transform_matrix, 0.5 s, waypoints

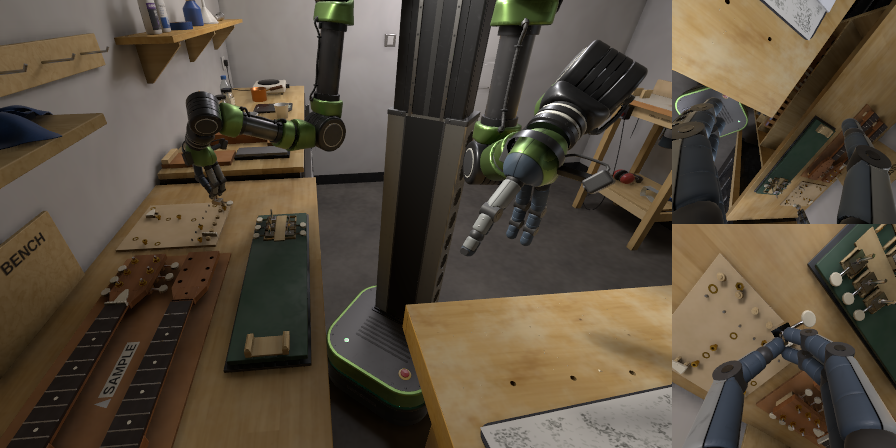R 422 -400 124, -7 4 -100, -5 100 4, 0, tips 0 -7 145, 12 8 147, -12 4 145. L 441 323 273, 27 -9 -96, 91 -31 29, 126, tips 0 75 145, 12 -74 147, -12 -74 147. Base. Camera 880 360 557, -67 -49 -56, -58 81 -2
right matrix: -0.996 -0.052 -0.066 0.422 -0.054 0.998 0.040 -0.400 0.064 0.043 -0.997 0.124; gripper: 0.000; thumb: 0.000 -0.007 0.145; index: 0.012 0.008 0.147; middle: -0.012 0.004 0.145
left matrix: 0.320 0.907 0.273 0.441 0.948 -0.306 -0.094 0.323 -0.002 0.289 -0.957 0.273; gripper: 0.126; thumb: 0.000 0.075 0.145; index: 0.012 -0.074 0.147; middle: -0.012 -0.074 0.147
base: 0.000 0.000 0.000

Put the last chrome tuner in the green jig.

right matrix: -0.965 -0.248 -0.082 0.313 -0.251 0.968 0.028 -0.254 0.072 0.048 -0.996 0.120; thumb: 0.000 -0.004 0.143; index: 0.012 0.003 0.145; middle: -0.012 0.003 0.145
left matrix: 0.320 0.907 0.273 0.441 0.947 -0.305 -0.094 0.323 -0.002 0.289 -0.957 0.273
